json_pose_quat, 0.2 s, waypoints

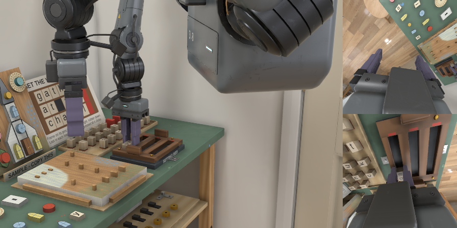R 162 -515 47, 0 0 -100, -78 63 0, 19. L 317 -46 268, 0 0 -100, 0 -100 0, 94. Base. Camera 319 927 587, -18 -94 -31, -98 19 0
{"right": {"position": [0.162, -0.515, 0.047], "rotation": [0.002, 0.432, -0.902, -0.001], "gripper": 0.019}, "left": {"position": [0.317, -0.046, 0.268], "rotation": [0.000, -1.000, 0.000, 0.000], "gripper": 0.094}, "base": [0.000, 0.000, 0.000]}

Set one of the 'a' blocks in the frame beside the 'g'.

{"right": {"position": [0.163, -0.515, 0.046], "gripper": 0.030}}
